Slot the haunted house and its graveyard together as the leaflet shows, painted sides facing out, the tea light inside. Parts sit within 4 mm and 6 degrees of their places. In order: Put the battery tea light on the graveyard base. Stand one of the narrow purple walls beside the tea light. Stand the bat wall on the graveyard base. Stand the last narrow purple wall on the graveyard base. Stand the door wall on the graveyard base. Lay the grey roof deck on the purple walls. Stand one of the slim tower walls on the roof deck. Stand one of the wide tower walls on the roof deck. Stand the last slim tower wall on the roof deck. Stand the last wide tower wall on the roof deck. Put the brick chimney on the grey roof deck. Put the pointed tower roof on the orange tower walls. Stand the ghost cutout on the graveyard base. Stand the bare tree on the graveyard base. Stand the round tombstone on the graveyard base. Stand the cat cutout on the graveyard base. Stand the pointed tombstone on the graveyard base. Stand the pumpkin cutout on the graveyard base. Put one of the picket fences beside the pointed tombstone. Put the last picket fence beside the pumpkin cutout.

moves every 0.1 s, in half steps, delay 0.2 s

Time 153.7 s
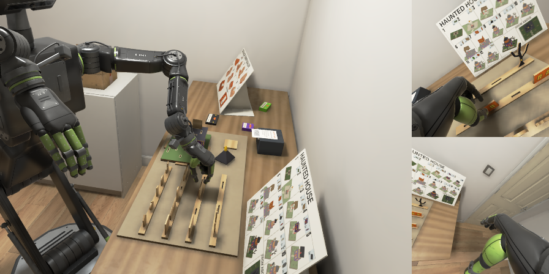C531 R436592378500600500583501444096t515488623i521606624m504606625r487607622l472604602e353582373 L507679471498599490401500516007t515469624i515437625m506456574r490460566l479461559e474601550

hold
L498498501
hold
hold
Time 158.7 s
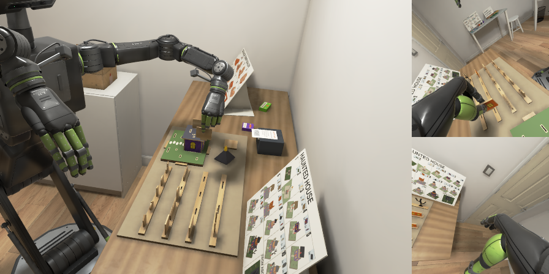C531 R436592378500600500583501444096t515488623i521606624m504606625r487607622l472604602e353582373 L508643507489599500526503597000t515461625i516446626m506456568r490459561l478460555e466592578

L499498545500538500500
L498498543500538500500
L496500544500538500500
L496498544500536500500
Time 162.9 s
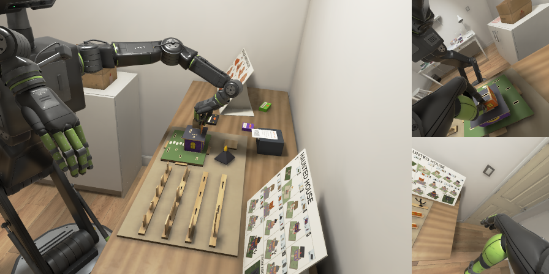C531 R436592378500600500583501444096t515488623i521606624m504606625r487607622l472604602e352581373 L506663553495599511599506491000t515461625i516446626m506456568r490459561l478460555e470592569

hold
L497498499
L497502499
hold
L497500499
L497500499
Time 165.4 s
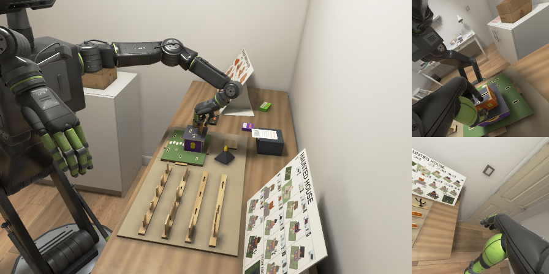C531 R436592378500600500583501444096t515488623i521606624m504606625r487607622l472604602e352581373 L506664553495599511599506491007t515469624i515437625m506456573r490460566l479461560e470593569

L496456489500486500500
L493456476499474498500
L491462461499466498500
L488470449497462499500
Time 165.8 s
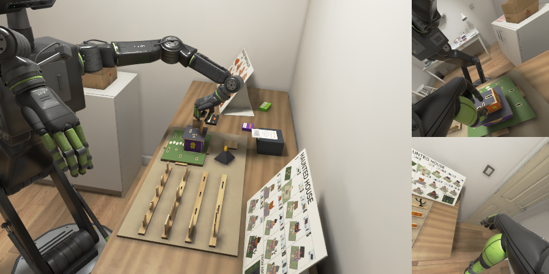C531 R436592378500600500583501444096t515488623i521606624m504606625r487607622l472604602e352581373 L506656550494599510600506501007t515469624i515437625m507456574r490460566l478461560e469590571

L487476443498462501500e501490495
L485480439500462500500
L485484439499462498500
L485486439497460499500
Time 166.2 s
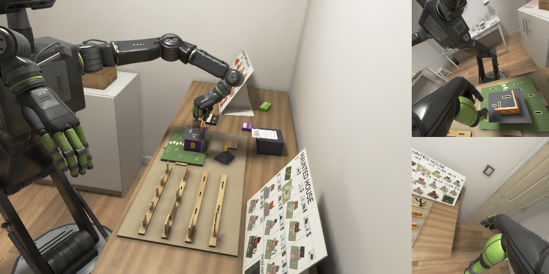C531 R436592378499600500583501444096t515488623i521606624m504606625r487607622l472604602e352581373 L503651538492599508596505529007t515469624i515437625m507456574r490460566l478461560e469588571

L486488441497462499500
L486490441499462498500
L486490441499462498500e495490508
L487492438498462497500
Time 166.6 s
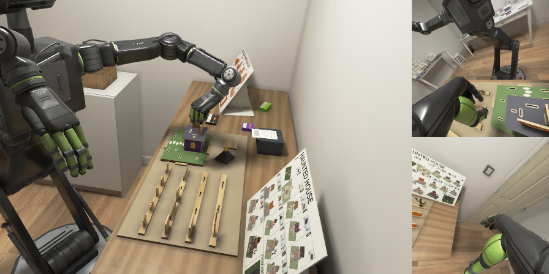C531 R436592378500600500583501444096t515488623i521606624m504606625r487607622l472604602e352581373 L501649525491599505583505555007t515469624i515437625m507456574r490460566l478461560e468588573

L486492436498460497500
L485494439499460498500
L486494441499462498500
L485496439499462498500
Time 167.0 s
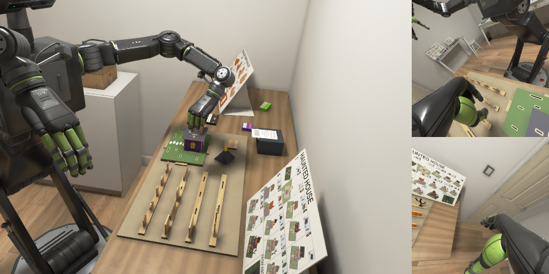C531 R436592378500600500583501444096t515488623i521606624m504606625r487607622l472604602e352581373 L498648511492600502564504577007t515469624i515437625m507456574r490460566l478461560e467587575

L485496439499462498500
L485496439498462497500
L485496439498462497500
L486498441499462498500
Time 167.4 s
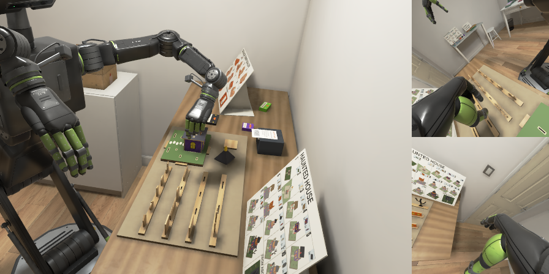C531 R436592378500600500583501444096t515488623i521606624m504606625r487607622l472604602e352581373 L495648496493600499536503593007t515469624i515437625m507456574r490460566l478461560e466586576

L487498438499462498500
L487496438499462498500
L485498439501462497500
L485500439501462497500
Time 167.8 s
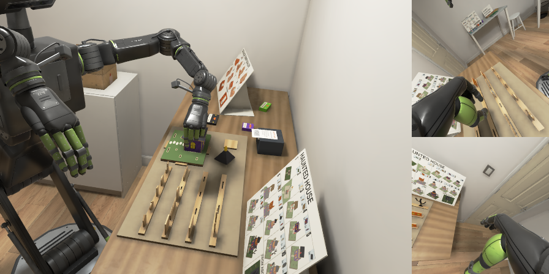C531 R436592378500600500583501444096t515488623i521606624m504606625r487607622l472604602e352581373 L493648484494600497512503599007t515469624i515437625m507456574r490460566l478461560e467584574

L485502439499462498500e512486465
L485502439499462498500e513490460
L483504440502460499500e514488452
L485502439502460499500e514482441
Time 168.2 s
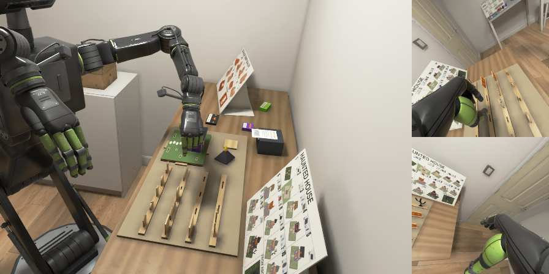C531 R436592378500600500583501444096t515488623i521606624m504606625r487607622l472604602e352581373 L490649471496600497484503599007t515469624i515437625m507456574r490460566l478461560e469580566

L485506439500460500500e515498440
L485508439500460500500e515504435
L486510441502460499500
L488512440501460497500
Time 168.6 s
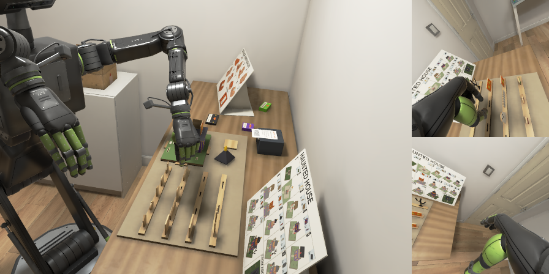C531 R436591378500600501583501444096t515488623i521606624m504606625r487607622l472604602e352581373 L487650458497600497456501590007t515469624i515437625m507456574r490460566l478461560e472578554

L486516441501460497500
L487518443502460499500
L488520444500462500500
L487526447500462500500
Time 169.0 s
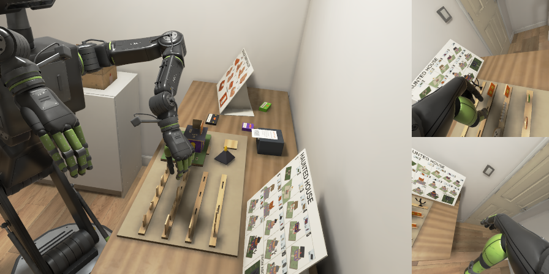C531 R436592378500600501583501444096t515488623i521606624m504606625r487607622l472604602e352581373 L485654443499600498429501571007t515469624i515437625m507456574r490460566l478461560e474579536

L488532452502462499500e487518412
L490536455502462499500e482520411
L490542459502462499500
L491548466502462499500
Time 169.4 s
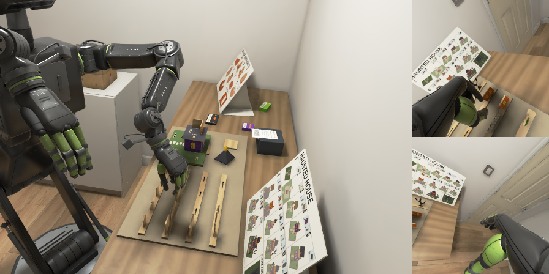C531 R436592378500600501583501444096t515488623i521606624m504606625r487607622l472604602e352581373 L483661433500600499414500551007t515469624i515437625m507456574r490460566l478461560e471584518

L493552476502462499500
L495556484502462499500
L496552493500470500500
L497544499500482500500
